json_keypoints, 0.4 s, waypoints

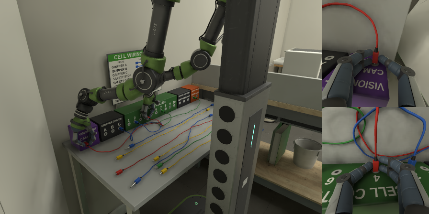R 463 -13 848, 3 10 -99, -12 99 10, 14, tips 0 -14 144, 12 17 147, -12 16 147. L 463 403 848, 4 -11 -99, 2 99 -11, 12, tips 0 15 144, 12 -14 147, -12 -14 146. Base. Camera -432 777 1397, 65 -66 -38, -72 -70 -2
{"right": {"points": [459.2, -25.8, 967.0, 465.0, -29.9, 846.0, 461.0, 3.3, 849.4], "thumb": [0.0, -14.2, 143.7], "index": [11.5, 17.4, 146.9], "middle": [-11.5, 15.6, 146.5]}, "left": {"points": [459.0, 415.8, 966.7, 463.8, 418.8, 845.8, 463.0, 386.7, 849.3], "thumb": [0.0, 15.3, 143.8], "index": [11.5, -14.3, 146.7], "middle": [-11.5, -13.8, 145.9]}, "base": [0.0, 0.0, 0.000]}

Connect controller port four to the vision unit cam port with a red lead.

{"right": {"points": [457.1, -24.2, 966.8, 462.8, -28.9, 845.7, 459.0, 6.2, 849.4], "thumb": [0.0, -15.4, 143.7], "index": [11.5, 17.6, 146.8], "middle": [-11.5, 17.3, 146.5]}, "left": {"points": [453.8, 415.4, 965.7, 460.1, 418.4, 844.8, 457.6, 386.3, 848.2], "thumb": [0.0, 14.4, 143.5], "index": [11.5, -13.5, 146.5], "middle": [-11.5, -15.4, 146.0]}}
